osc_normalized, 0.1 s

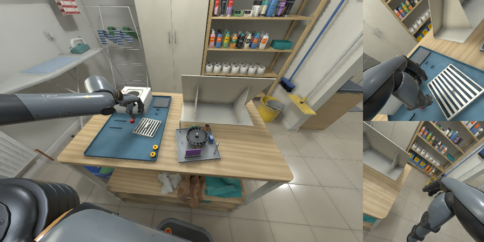R 380 -419 372, 1 0 -100, 100 1 1, 96, tips 17 -13 122, 29 106 123, 6 107 125, -18 107 121. L 520 358 98, 0 -1 -100, -99 15 0, 36, tips 17 -21 123, 26 -73 125, 6 -73 125, -13 -40 67. Base. Head 15 45. Camera 128 20 512, 68 18 -71, 25 -97 0

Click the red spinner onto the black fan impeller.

[0.000, 0.000, 0.000, 0.000, 0.000, 0.000, -1.00, 0.000, 0.000, 0.000, 0.000, 0.000, 0.000, 0.000, 0.000, 0.000, 0.000, 0.000, 0.000, 0.009, 0.105, -0.032, -0.004, 0.003, 0.090, 0.24, 0.000, 0.000, 0.000, 0.000, 0.000, 0.000, 0.000, 0.000, 0.000, 0.000, 0.000, 0.000, 0.000, 0.000, 0.000, 0.000, 0.000]
